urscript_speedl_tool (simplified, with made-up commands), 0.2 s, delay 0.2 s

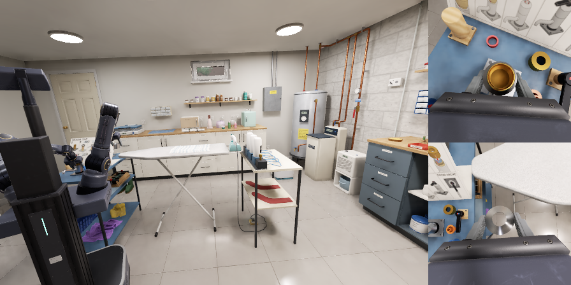R -860 308 1400, -6 86 51, 99 0 11, 57. L -1207 485 1356, -22 82 53, 93 0 38, 60. Base. Camera 543, -1 23 97, 100 5 0

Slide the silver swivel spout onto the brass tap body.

right: speedl(in_tool([0.000, 0.000, 0.000, 0.00, 0.00, 0.00]), a=5)
right: rq_move(134)
left: speedl(in_tool([0.006, -0.001, -0.013, 0.00, 0.00, 0.00]), a=5)
left: rq_move(85)
set_base([0.000, 0.000, 0.00])
